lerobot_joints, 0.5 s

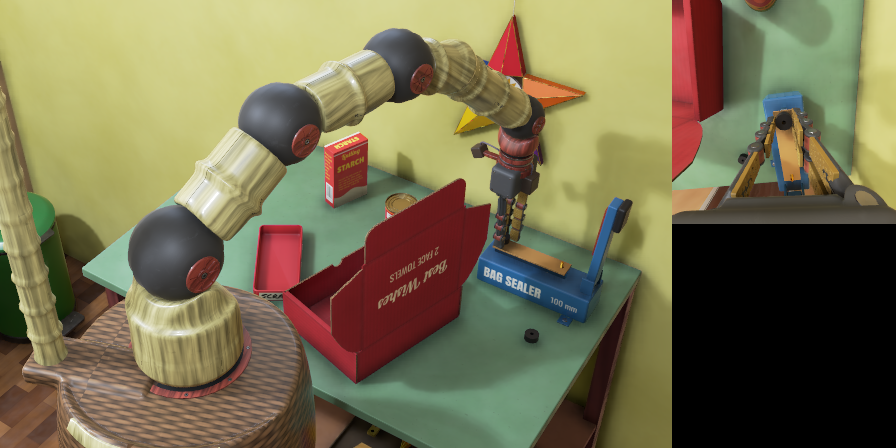R joints 33 58 22 52 0 49 81, 664 -413 112, -1 1 -100, 91 -41 -1, 26. Torso joints 456. Base. Camera -898 -463 1425, 74 19 -64, 24 -97 -1
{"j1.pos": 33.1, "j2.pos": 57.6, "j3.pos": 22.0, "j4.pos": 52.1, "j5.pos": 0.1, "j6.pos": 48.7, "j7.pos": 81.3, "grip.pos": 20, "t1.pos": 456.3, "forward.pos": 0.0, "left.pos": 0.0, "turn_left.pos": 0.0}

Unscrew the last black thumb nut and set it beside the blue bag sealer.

{"j1.pos": 33.3, "j2.pos": 57.4, "j3.pos": 22.2, "j4.pos": 52.2, "j5.pos": 1.0, "j6.pos": 48.6, "j7.pos": 16.1, "grip.pos": 12, "t1.pos": 456.3, "forward.pos": -0.1, "left.pos": 0.0, "turn_left.pos": 0.0}
